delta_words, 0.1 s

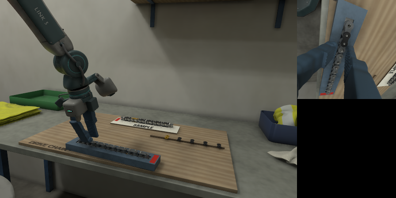R -177 273 630, 17 96 21, 32 -26 91, 20. Base. Camera 345, 1 22 98, 100 -5 0

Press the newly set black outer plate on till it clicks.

R left 7 up 3 near 3 tipnear 3 cw 2 tipright 7
